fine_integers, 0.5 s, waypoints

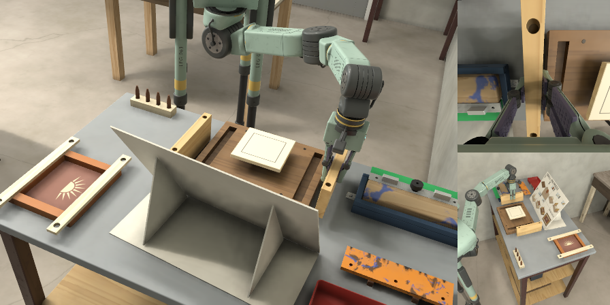R 830 216 86, 0 -2 -100, -49 -87 2, 21. Base. Camera 1633 -149 792, -78 11 -62, 9 99 6
82995,21600,8592,30225,-7875,85,2141,0,0,0

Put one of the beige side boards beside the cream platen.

77729,18399,9810,29120,-7446,145,49,-64,6,1
